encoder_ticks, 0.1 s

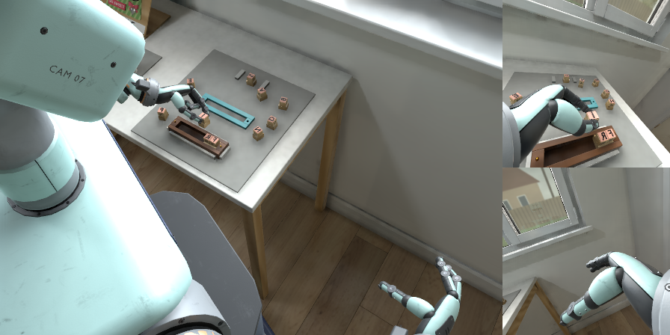R joints -10 55 -16 124 60 -16 63, 388 -209 164, 24 87 -43, 97 -23 6, 81, tips 13 -10 103, 18 89 104, 3 90 105. L joints -29 73 -16 111 4 11 117, 301 354 73, 24 -81 -54, -92 -37 14, 5, tips 13 -27 105, 13 -51 106, 6 -38 53. Torso joints 289. Base. Camera 85 -278 832, 26 49 -84, 84 -55 -6
1935,2671,1871,3455,2735,1861,2770,81,13,-10,103,18,89,104,3,90,105,1718,2877,1869,3311,2088,2172,3378,5,13,-27,105,13,-51,106,6,-38,53,289,0,0,2048

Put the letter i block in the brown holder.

1935,2671,1871,3455,2734,1861,2770,81,13,-10,103,18,89,104,3,90,105,1711,2875,1869,3314,2090,2170,3379,0,14,-36,102,15,-43,103,6,-38,53,289,0,0,2048
